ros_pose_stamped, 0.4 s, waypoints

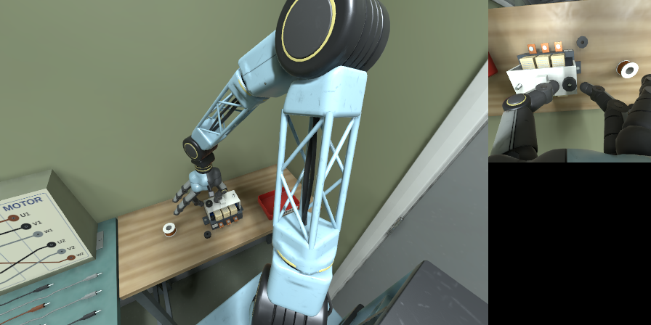R 519 -45 978, 1 2 -100, 31 95 2, 38, tips 0 -32 176, 30 124 157, 0 30 178, -30 124 157. Camera 8 153 1647, 61 -44 -66, -59 -81 0
pose: {position: {x: 0.5195, y: -0.0455, z: 0.9782}, orientation: {x: 0.159, y: 0.987, z: 0.010, w: 0.003}}
gripper: {position: 0.0384}
thumb: {thumb_x: 0.0000, thumb_y: -0.0319, thumb_z: 0.1761}
index: {index_x: 0.0303, index_y: 0.1243, index_z: 0.1570}
middle: {middle_x: 0.0000, middle_y: 0.0299, middle_z: 0.1783}
ring: {ring_x: -0.0303, ring_y: 0.1243, ring_z: 0.1570}

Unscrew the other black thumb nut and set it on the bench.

pose: {position: {x: 0.5193, y: -0.0449, z: 0.9761}, orientation: {x: 0.522, y: 0.853, z: 0.008, w: 0.007}}
thumb: {thumb_x: 0.0000, thumb_y: -0.0323, thumb_z: 0.1761}
index: {index_x: 0.0303, index_y: 0.1238, index_z: 0.1575}
middle: {middle_x: 0.0000, middle_y: 0.0294, middle_z: 0.1782}
ring: {ring_x: -0.0303, ring_y: 0.1238, ring_z: 0.1575}
